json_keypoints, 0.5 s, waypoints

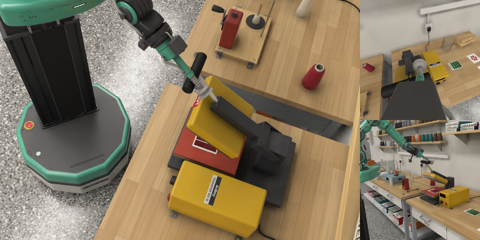R 582 305 375, 70 41 -58, 51 -86 0, 40. Camera 1022 -45 1206, -41 27 -87, 42 90 8
{"arm": {"points": [498.2, 256.0, 444.9, 567.0, 331.2, 374.9, 597.3, 279.4, 374.7]}}

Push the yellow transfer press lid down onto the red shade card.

{"arm": {"points": [465.2, 224.6, 370.3, 537.9, 300.1, 304.5, 567.2, 247.7, 304.2]}}
